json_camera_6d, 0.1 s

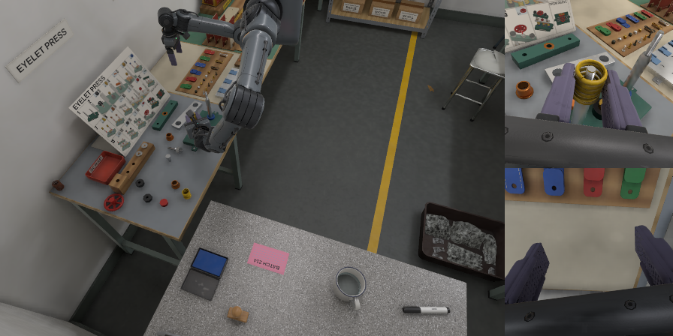R -388 -571 1594, 4 56 83, -12 82 -55, 94. L -250 -211 1303, -38 -54 76, 91 -36 20, 32. Base. Camera 1919, -4 -56 -83
{"right": {"position": [-0.388, -0.571, 1.594], "rotation": [0.993, 0.077, -0.094, -0.116, 0.824, -0.555], "gripper": 0.094}, "left": {"position": [-0.250, -0.211, 1.303], "rotation": [-0.161, -0.765, -0.623, 0.911, -0.358, 0.203], "gripper": 0.032}, "base": [0.000, 0.000, 0.000]}

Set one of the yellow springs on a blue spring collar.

{"right": {"position": [-0.388, -0.571, 1.594], "rotation": [0.993, 0.077, -0.094, -0.117, 0.824, -0.555], "gripper": 0.094}, "left": {"position": [-0.250, -0.208, 1.306], "rotation": [-0.161, -0.765, -0.624, 0.911, -0.358, 0.204], "gripper": 0.022}, "base": [0.000, 0.000, 0.000]}
